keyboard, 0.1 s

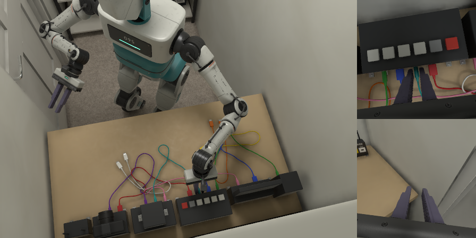R -478 1306 566, -47 50 -73, -84 0 54, 28. L 166 1386 224, 6 96 -28, -98 0 -21, 16. Base. Camera 2255, 5 93 37, 100 -5 0

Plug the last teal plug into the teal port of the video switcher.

L> z9
